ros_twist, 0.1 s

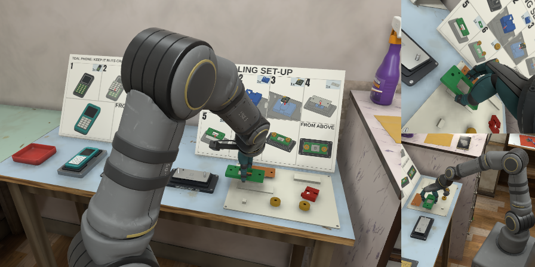R 514 9 47, 0 0 -100, 96 28 0, 41, tips 13 12 104, 20 66 105, 6 66 105. Base. Camera -111 -244 504, 75 47 -46, 53 -85 -1

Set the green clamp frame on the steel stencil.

twist: {linear: {x: -0.086, y: 0.218, z: 0.055}, angular: {x: 0.00, y: 0.00, z: 0.00}}
gripper: {position: 0.026}
thumb: {thumb_x: 0.000, thumb_y: 0.000, thumb_z: 0.000}
index: {index_x: 0.000, index_y: 0.000, index_z: 0.000}
middle: {middle_x: 0.000, middle_y: 0.000, middle_z: 0.000}
cmd_vel: {linear: {x: 0.000, y: 0.000}, angular: {z: 0.00}}
